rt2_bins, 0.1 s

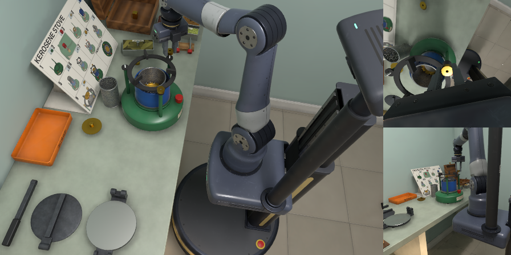R 386 -273 251, 0 0 -100, -79 -61 0, 26. Base. Camera 266 554 1035, 0 -54 -84, -99 -13 9

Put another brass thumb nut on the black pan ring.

0 128 128 125 128 128 128 204 128 128 128
